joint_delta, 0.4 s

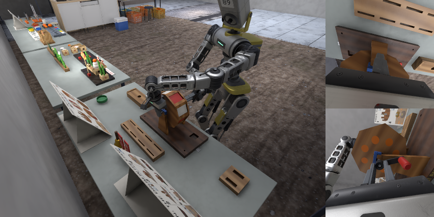R joints 36 -7 -93 88 -53 -66 -26, 388 221 174, 87 49 0, 20 -35 -92, 23. L joints 84 33 -84 42 91 -96 -141, 565 323 175, -15 -9 -98, 50 -87 0, 0. Torso joints 443. Base. Camera 662 1037 800, -13 -77 -63, -98 17 -1

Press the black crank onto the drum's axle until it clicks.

R546496458499539465534524 L525483503457497477468501 B500500500
